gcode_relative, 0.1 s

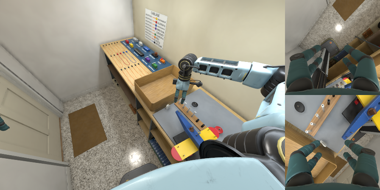R 400 -374 223, -16 -3 -99, -74 67 10, 59, tips 18 -38 131, 19 38 131, -19 38 131, -19 -38 131. L 360 356 414, 0 0 -100, 81 -59 0, 56, tips 19 36 131, 19 -36 131, -19 -36 131, -19 36 131. Base. Head -21 50. Camera 124 -27 704, 59 -23 -77, -35 -94 0

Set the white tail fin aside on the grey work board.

T1 G91 G1 X7.7 Y-1.1 Z-18.7 A-0.5 B-1.6 C-5.8 S59.8
T2 G91 G1 X0.0 Y0.0 Z0.0 A0.0 B0.0 C0.0 S56.7
